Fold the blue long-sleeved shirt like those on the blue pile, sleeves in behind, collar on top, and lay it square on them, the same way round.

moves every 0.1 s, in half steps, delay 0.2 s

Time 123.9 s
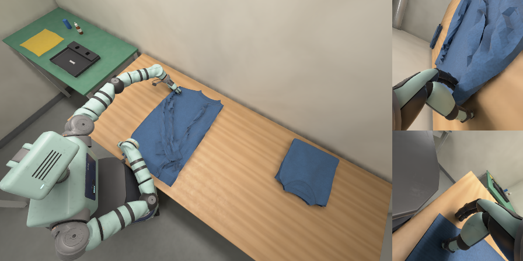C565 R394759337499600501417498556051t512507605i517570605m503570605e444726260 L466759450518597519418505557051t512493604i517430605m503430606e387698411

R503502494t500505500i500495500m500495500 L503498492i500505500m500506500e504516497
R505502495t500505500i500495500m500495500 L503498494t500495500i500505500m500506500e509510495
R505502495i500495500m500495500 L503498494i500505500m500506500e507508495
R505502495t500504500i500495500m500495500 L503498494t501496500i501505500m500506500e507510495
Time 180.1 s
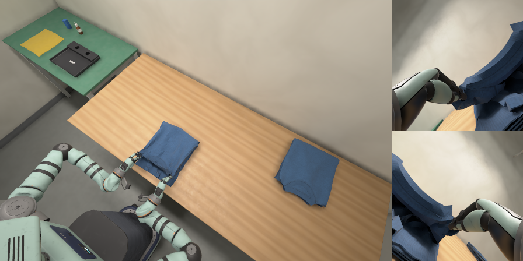C565 R465745292544562566534421551000t512542604i518537603m504547609e495714209 L420745322544561565466579449000t510457603i518466603m501455608e331715319

hold
hold
L500496500
hold
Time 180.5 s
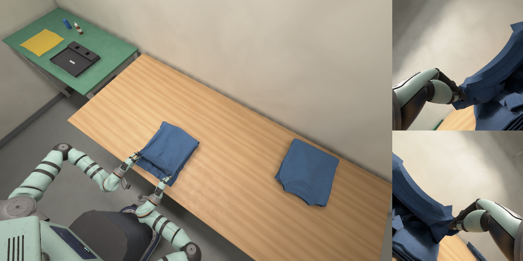C565 R465745292544562565534421551000t512542604i518537603m504547609e495714209 L420745322544561565466579449000t510457603i518466603m501455608e331715319

L500496500
hold
hold
hold
hold
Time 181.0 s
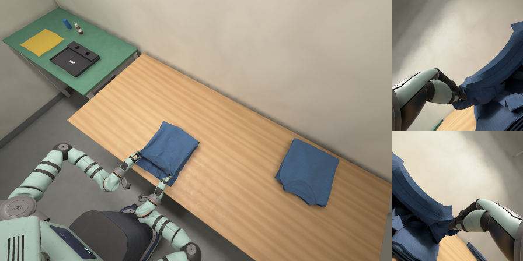C565 R465745292544562565534421551000t512542604i518537603m504547609e495714209 L420745322544561565466579449000t510457603i518466603m501455608e332715319

R498498498 L497498496
R498500496 L497500494
R497502492502500498500 L495504491
R495506489 L493506489
R493508489 L492506487502500498500
R493508489 L492508487
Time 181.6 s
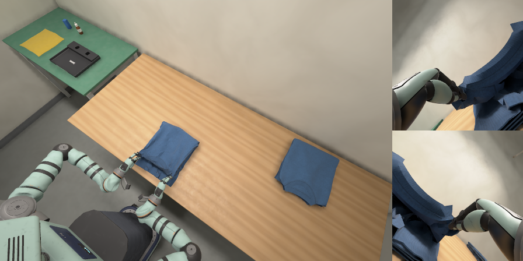C565 R465745292544561566534421551000t512542604i518537603m504547609e495715208 L420746322544561565466579449000t510457603i518466603m501455608e331716318

R494508487 L492508487
R494508487502500500500 L492508487
R494508487 L492508487
R494508487 L492508487502500498500
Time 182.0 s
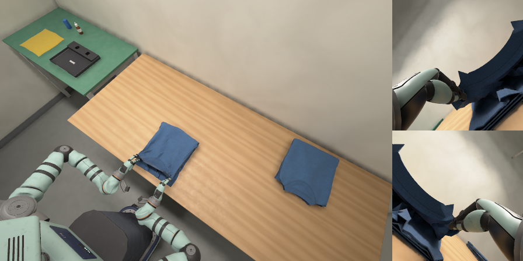C565 R464748289544561566534421551000t512542604i518537603m504547609e495717207 L418748319545561566466580450000t510457603i518466603m501455608e330719317

R494508487 L494508487
R493508489 L494508487500500500500
R493508489500500498500e498504502 L491508489
R495506489e498502502 L493506489
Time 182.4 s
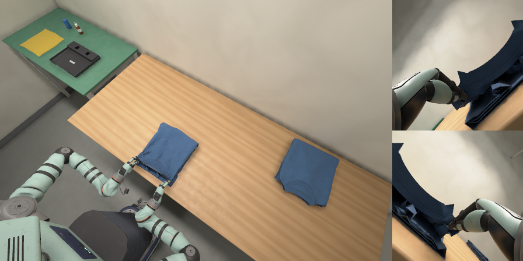C565 R463751287544560567534420550000t512542604i518537603m504547609e494720206 L417751316545560566467580450000t510457603i518466603m501455608e330721316

R495504491e498502500 L495504491
R497502494 L495502493
R498500496 L497500496
hold
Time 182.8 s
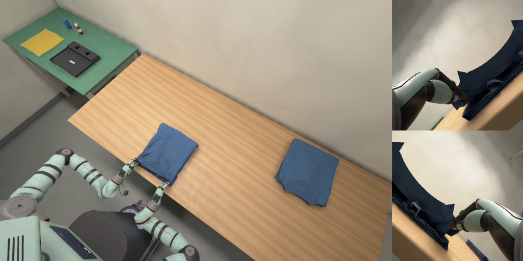C565 R462753285544560567533420550000t512542604i518537603m504547609e494721205 L416752314545560566467580450000t510457603i518466603m501455608e329723314

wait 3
Rt503513494i498492496m500487492 Lt505489495i498505497m503511494
Rt502500499i500502500m499497495 Lt504502500i500495501m502502496
Rt502487500i500517502m499509496 Lt503518502i500482503m501490497
Rt501477501i501523502m499513498 Lt503522502i500476503m502485498
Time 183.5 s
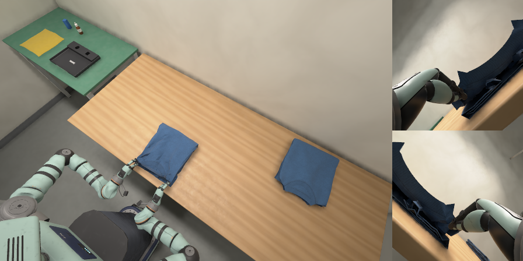C565 R462753285545560567533420550000t512543604i518537604m505547609e493721205 L415753314545560566467580450000t510457603i518466602m501455608e329724314

Rt503474501i500522502m500512497 Lt502528503i501479503m502485498
Rt502478501i499514501 Li499485501m502491499
Rt500491500m500502499 Lt500508500m501497500
Li499497500
